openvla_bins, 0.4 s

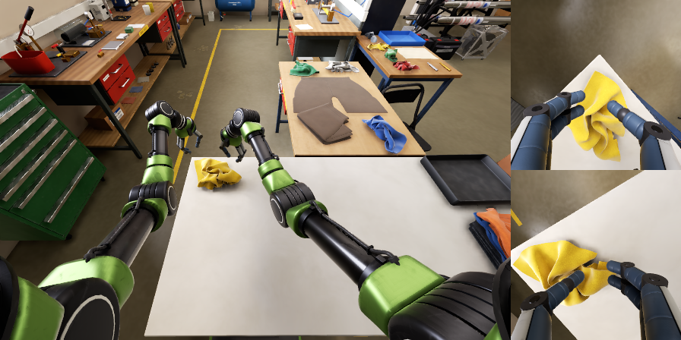R -99 -62 884, -1 62 78, 93 30 -23, 32, tips 0 -25 145, 12 24 147, -12 24 147. L -296 -106 919, 0 62 79, 74 -53 41, 31, tips 0 25 145, 12 -23 146, -12 -23 146. Base. Head 0 52. Camera 786, 0 -62 -79

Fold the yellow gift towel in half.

128 141 144 128 128 128 65 128 128 128 128 128 128 128 128 128 128 141 144 128 128 128 64 128 128 128 128 128 128 128 128 128 128 128 128 128 128
